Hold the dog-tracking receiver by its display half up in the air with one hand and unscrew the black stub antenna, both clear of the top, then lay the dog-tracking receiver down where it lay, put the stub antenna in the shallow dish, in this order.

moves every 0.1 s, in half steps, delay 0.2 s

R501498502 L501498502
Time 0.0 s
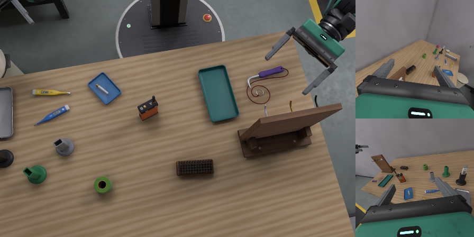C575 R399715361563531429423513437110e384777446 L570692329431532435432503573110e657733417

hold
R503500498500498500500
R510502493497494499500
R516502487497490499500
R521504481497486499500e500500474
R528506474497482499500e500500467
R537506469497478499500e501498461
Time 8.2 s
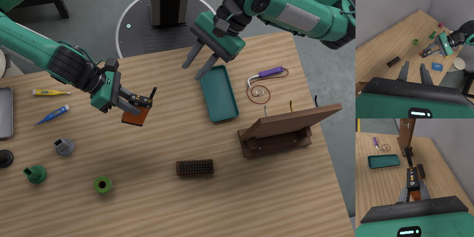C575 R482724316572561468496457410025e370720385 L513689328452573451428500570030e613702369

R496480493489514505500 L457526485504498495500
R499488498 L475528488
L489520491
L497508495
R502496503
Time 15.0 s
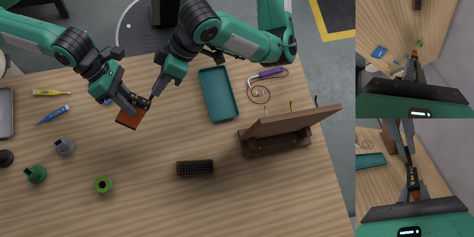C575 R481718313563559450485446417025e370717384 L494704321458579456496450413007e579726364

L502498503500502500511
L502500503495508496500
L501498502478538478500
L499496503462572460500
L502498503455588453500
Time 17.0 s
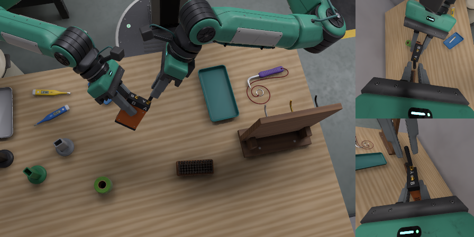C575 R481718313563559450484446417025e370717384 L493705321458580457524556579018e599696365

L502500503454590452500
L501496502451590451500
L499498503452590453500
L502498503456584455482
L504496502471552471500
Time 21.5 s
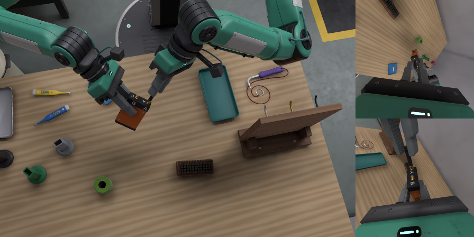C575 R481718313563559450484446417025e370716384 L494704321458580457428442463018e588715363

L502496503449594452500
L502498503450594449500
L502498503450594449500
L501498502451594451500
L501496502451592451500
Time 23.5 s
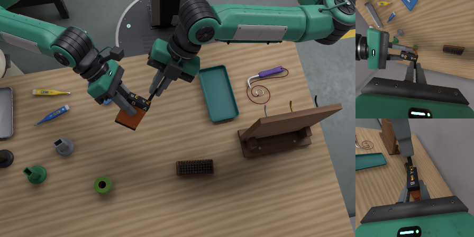C575 R481718313563559450484447417025e370717384 L493704321458580457591534475007e602688366

L501498504539426541500
L502498503548410550500
L502496503551406552500
L502496503551406552500
L501496504550406551500
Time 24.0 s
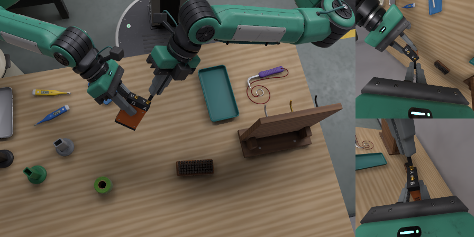C575 R481718313563559450484446417025e370717384 L493704321458580457573558535007e601691365

L501498504550408551500
L501496504549408552500e487538494
L502498503549408552500
L502496503549406552500
L502496503551406552500
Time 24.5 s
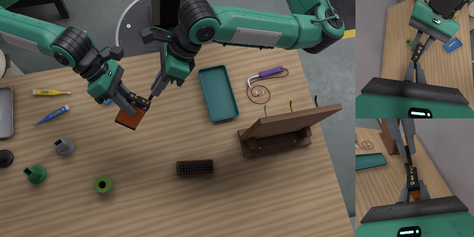C575 R481717313563559450484446417025e370716384 L493704321458580457475536590007e598700364

L501496504551406552500
L502496503549406552500
L502496503548408550500
L502496503550408551500
L502496503550406551500
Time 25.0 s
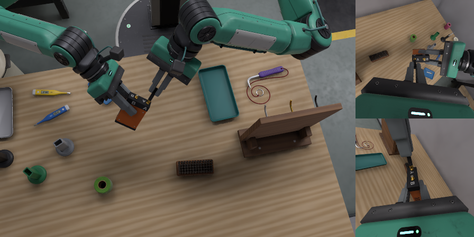C575 R481717313563559450484446417025e370716384 L493704321458580457411472535007e593708363

L502496503550406551500
L502496503548408550500e468540499
L503496505550408551500
L503496505550408551500
L502496503550406551500
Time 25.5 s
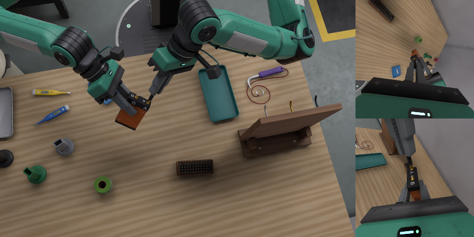C575 R481718313563559450484446417025e370717384 L494704321458580457447439441007e586718363

L503496505548412547500e458540506
L503496505529448529500
L502498503509482511500
hold
L503496505
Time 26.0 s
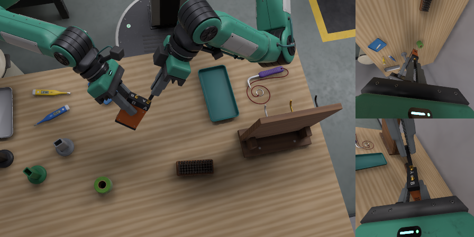C575 R481718313563559450485446417025e370717384 L494703321458579456511457410007e578725364

L503496505499502498511
L501496504
L499498503498508497500
L501500502480540480500
L503500501459574460500
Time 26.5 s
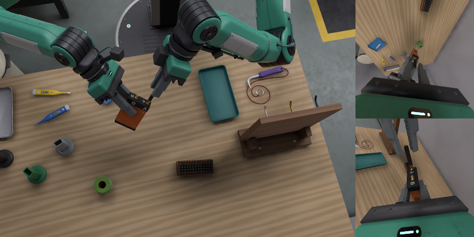C575 R481718313563559450484446417025e370717384 L493703321458580457508456411018e578725364

L504498502451590451500
L502496503450594449500
L502496503451594451500
L501498502449594452500
L501498502449592452500
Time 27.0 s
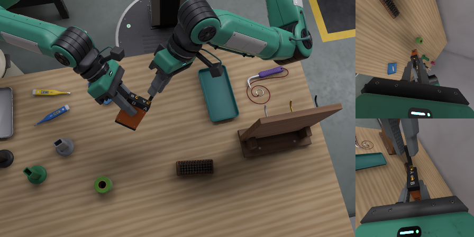C575 R481718313563559450484446417025e370717384 L493704321458580457434440454018e586717363

L502498503450594449500e520472501
L502496503450594449500
L502498503451592451500
L502498503451594451500
L503496501451594451500
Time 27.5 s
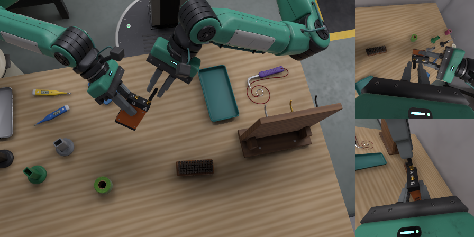C575 R481718313563559450484446417025e370716384 L493704321458580457418488557018e595705363

L501496502451592451500
L502498503450592449500
L502498503450594449500
L502496503450596449500
L503498501451594451500
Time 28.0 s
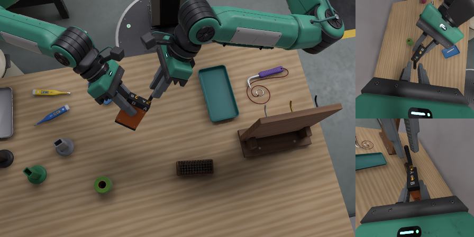C575 R481718313563559450484446417025e370716384 L493704321458580457489543590018e598698364

L501498502451594451500
L502498503450594449500
L502498503450594449500e505484504
L502498503450592449500
L501496502453586454482
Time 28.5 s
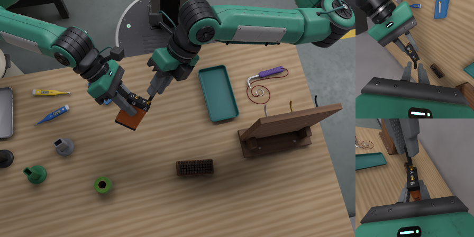C575 R481718313563559450484446417025e370716384 L493704321458580457576557531018e601691365

L501496502471554471500
L502498503489520491500
hold
L501498502504494502500
L501498502522460522500
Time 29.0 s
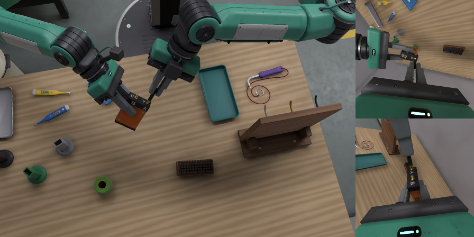C575 R481718313563559450484446417025e370717384 L493704321458580457590534474007e602687366

L502498503539426541500
L502498503548410550500
L502496503550406551500
L499496503550406551500e488530493
L499498503550408551500
